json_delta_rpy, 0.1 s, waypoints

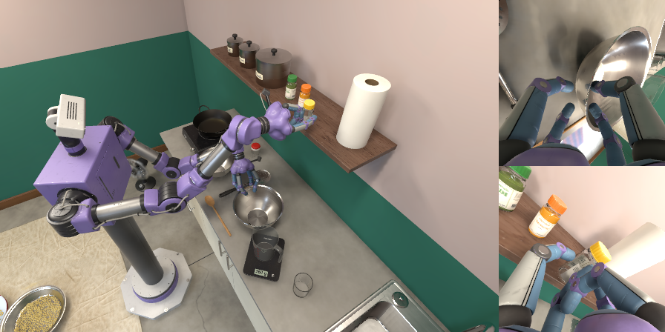R 930 -35 664, 90 42 -11, 42 -91 1, 36, tips 0 -31 174, -27 0 110, 0 25 186, 15 0 140. L 719 72 104, 22 -55 -81, 87 -27 42, 51, tips 0 35 179, 35 0 180, 0 -35 179, -35 0 179. Camera 662 -839 1248, 5 69 -72, 100 -7 0

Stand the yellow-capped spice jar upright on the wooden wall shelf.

{"right": {"position": {"x": 20.6, "y": 8.6, "z": -5.0}, "rotation": {"roll": 0.1, "pitch": 0.9, "yaw": -0.1}, "grip": 0.11, "thumb": {"thumb_x": 0.0, "thumb_y": 3.2, "thumb_z": -1.4}, "index": {"index_x": 0.5, "index_y": 0.0, "index_z": 3.7}, "middle": {"middle_x": 0.5, "middle_y": -7.0, "middle_z": -2.5}, "ring": {"ring_x": 5.5, "ring_y": 0.0, "ring_z": -9.8}}, "left": {"position": {"x": -0.1, "y": -0.2, "z": -0.1}, "rotation": {"roll": 0.0, "pitch": 0.0, "yaw": -0.4}, "grip": 0.25, "index": {"index_x": 0.1, "index_y": 0.0, "index_z": 0.0}, "middle": {"middle_x": 0.0, "middle_y": -0.1, "middle_z": 0.0}, "ring": {"ring_x": -0.7, "ring_y": 0.0, "ring_z": 0.0}}}
